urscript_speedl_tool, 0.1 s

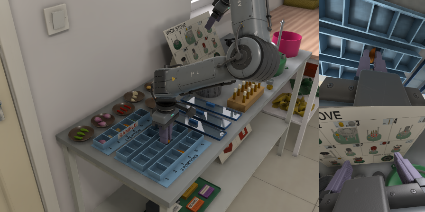R 253 483 1504, -34 87 35, 53 -12 84, 94. L 21 701 897, 0 100 0, 54 0 84, 13. Base. Camera 739, 0 53 84, 100 0 0

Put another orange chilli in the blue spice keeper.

speedl(in_tool([0.000, 0.000, 0.000, 0.00, 0.00, 0.00]), a=5) # right
rq_move(0) # right
speedl(in_tool([0.002, 0.000, 0.042, 0.00, 0.00, 0.00]), a=5) # left
rq_move(221) # left
set_base([0.000, 0.000, 0.00])
